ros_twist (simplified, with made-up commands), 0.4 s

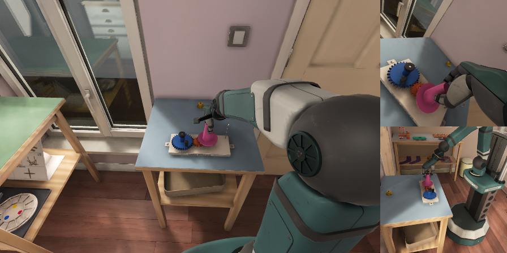R 529 15 917, 2 0 -100, 100 0 2, 14, tips 15 27 123, 15 67 125, 6 45 64. Camera 17 161 1436, 71 -10 -70, -14 -99 0

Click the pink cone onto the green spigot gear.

twist: {linear: {x: 0.004, y: -0.001, z: 0.026}, angular: {x: 0.00, y: -0.02, z: 0.00}}
gripper: {position: 0.000}
thumb: {thumb_x: 0.000, thumb_y: 0.000, thumb_z: 0.000}
index: {index_x: 0.000, index_y: 0.000, index_z: 0.000}
middle: {middle_x: 0.000, middle_y: 0.000, middle_z: 0.000}
